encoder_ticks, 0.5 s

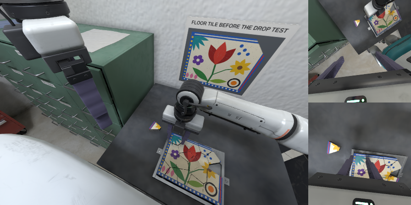R joints 77 7 -86 95 -103 93 87, 389 39 41, 0 0 -100, -1 -100 0, 50. L joints -4 126 45 130 141 -91 31, 250 240 308, 0 0 -100, -44 -90 0, 128. Torso joints 330. Base. Camera 143 33 500, 63 29 -72, 41 -91 0
2927,2129,1068,3126,882,3107,3042,50,2000,3478,2560,3532,3657,1010,2401,128,330,0,0,2048

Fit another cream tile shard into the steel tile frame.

2926,2129,1067,3126,881,3106,3042,65,2000,3478,2560,3532,3657,1010,2401,128,330,0,0,2048
